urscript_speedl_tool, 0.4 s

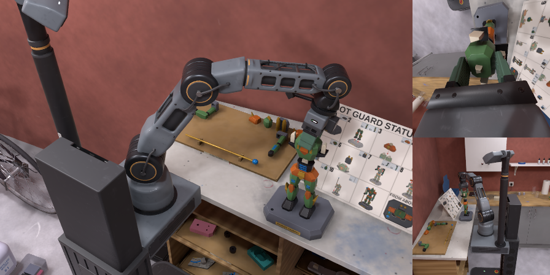R 257 801 936, -23 97 -3, 53 15 83, 51. Base. Camera 1121, -2 64 77, 100 4 0

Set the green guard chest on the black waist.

speedl(in_tool([-0.005, 0.003, 0.020, 0.05, 0.00, 0.00]), a=5)
rq_move(144)
set_base([0.000, 0.000, 0.000])
